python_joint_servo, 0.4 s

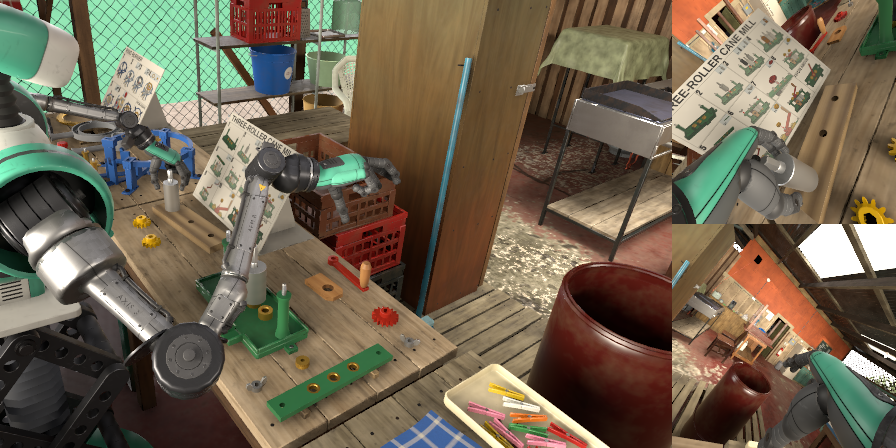R joints 30 55 -10 127 13 -74 47, 553 -332 384, 61 -19 -77, 74 -21 64, 96, tips 15 -12 123, 24 105 124, 6 106 125, -10 40 66, -21 39 60. L joints 42 86 -58 94 107 -38 -35, 466 432 101, 1 0 -100, -87 50 -1, 55, tips 15 -11 124, 23 -82 125, 6 -82 126, -10 -40 66, -21 -39 60. Torso joints 309. Base. Camera -82 -997 840, 56 66 -49, 79 -61 8
right.servo_j([0.532, 0.952, -0.174, 2.208, 0.230, -1.291, 0.825])
right.gripper.move(0.096)
right.move_thumb(0.015, -0.012, 0.123)
right.move_index(0.024, 0.105, 0.124)
right.move_middle(0.006, 0.106, 0.125)
right.move_ring(-0.010, 0.040, 0.066)
right.move_little(-0.021, 0.039, 0.060)
left.servo_j([0.735, 1.495, -1.007, 1.638, 1.860, -0.655, -0.614])
left.gripper.move(0.055)
left.move_thumb(0.015, -0.011, 0.124)
left.move_index(0.023, -0.082, 0.125)
left.move_middle(0.006, -0.082, 0.126)
left.move_ring(-0.010, -0.040, 0.066)
left.move_little(-0.021, -0.039, 0.060)
torso.move(0.309)
base.move(0.000, 0.000, 0.000)

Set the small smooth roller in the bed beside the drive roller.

right.servo_j([0.533, 0.952, -0.175, 2.208, 0.230, -1.292, 0.824])
right.move_index(0.024, 0.106, 0.124)
right.move_ring(-0.010, 0.041, 0.066)
right.move_little(-0.021, 0.039, 0.061)
left.servo_j([0.735, 1.495, -1.007, 1.638, 1.861, -0.655, -0.615])
left.gripper.move(0.042)
left.move_thumb(0.015, -0.018, 0.124)
left.move_index(0.023, -0.074, 0.125)
left.move_middle(0.006, -0.072, 0.126)
left.move_little(-0.021, -0.039, 0.059)
